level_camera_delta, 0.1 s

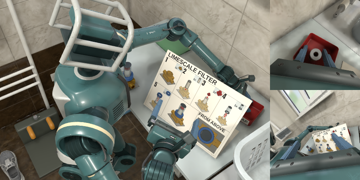R 126 686 494, 32 12 94, 88 33 -34, 110. L 541 1086 834, 64 70 -30, -42 -1 -91, 50. Base. Camera 1134, 0 76 65, 100 0 0

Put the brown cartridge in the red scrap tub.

R500500500 L499497501 B500500500
